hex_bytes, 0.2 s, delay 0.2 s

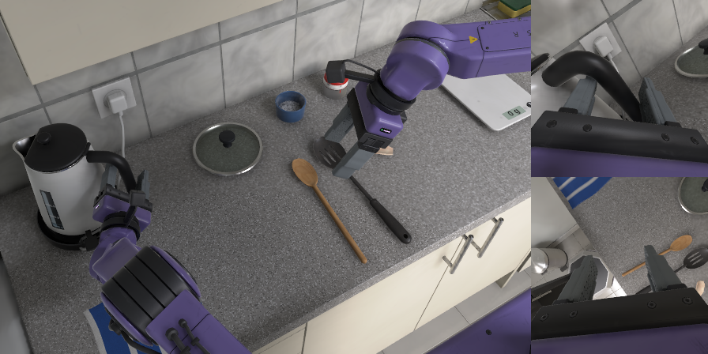R 120 672 580, -44 90 -4, -9 0 100, 66. L -267 850 681, -8 5 100, 77 64 3, 58. Camera 992, 0 79 62, 100 0 0

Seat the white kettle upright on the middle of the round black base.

8008008008008008004BA7F48118058008008002BB
